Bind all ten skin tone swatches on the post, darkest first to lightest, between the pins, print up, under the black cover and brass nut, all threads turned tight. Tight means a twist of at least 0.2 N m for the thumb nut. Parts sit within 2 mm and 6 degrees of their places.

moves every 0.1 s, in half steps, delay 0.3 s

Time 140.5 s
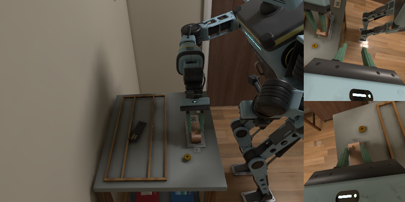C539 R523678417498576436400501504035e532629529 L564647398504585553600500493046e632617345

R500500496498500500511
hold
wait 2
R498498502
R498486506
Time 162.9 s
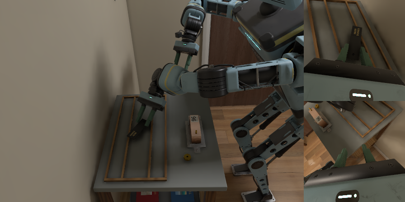C539 R516662507466576444415501553046e553617613 L469683439452560436417492554035e535621418

L520492490500538498500
L520492490498538498500
L520492492498536500500
L520492492498536500500e527478443
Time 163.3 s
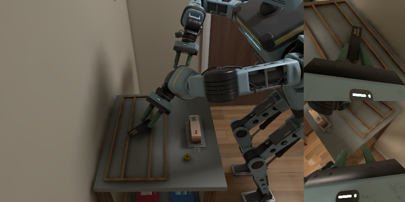C539 R516662507466576444415501553046e553617613 L473681437436560451435493576035e538614404

L522492492498538500500e529476447
L522492492498538500500e533478443
L522492492500538500500e537486443
L524496491500538500500e543498437
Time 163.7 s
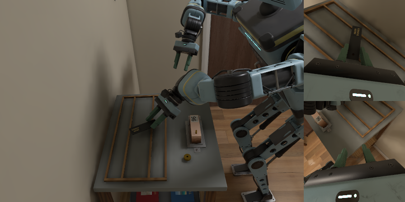C539 R516662507466576444415501553046e553617613 L478680435425559470459494591035e543610391

L524492493500538500500e550514427
L526494493500538500500e558532427
L524492491500538502500e564536427
L524490491500538502500e567534435
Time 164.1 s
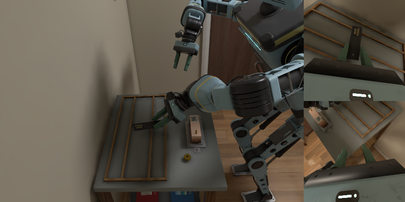C539 R516662507466576444415501553046e553617613 L483678434419559492486495599035e551606379

L526494493500538502500e565532445
L526492493500538502500e565526451
L528492491500538502500e565524457
L528490491500538502500e561514463
